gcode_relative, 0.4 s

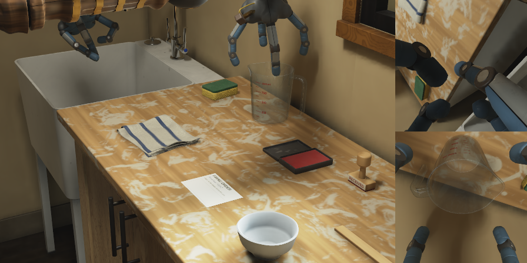R 911 30 1090, 16 5 -99, 37 92 11, 160, tips 0 -90 179, 90 0 179, 0 90 179, -90 0 179. L 565 440 1023, 12 -70 -71, -92 19 -35, 15, tips 0 0 178, 34 0 132, 0 -34 132, -34 0 132. Camera -23 -1371 1635, 41 81 -42, 89 -46 -1

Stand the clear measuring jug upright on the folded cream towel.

T1 G91 G1 X1.8 Y-0.3 Z-9.1 A0.0 B0.0 C-0.3 S161.1
T2 G91 G1 X0.1 Y-0.1 Z0.0 A0.0 B0.0 C0.0 S15.3
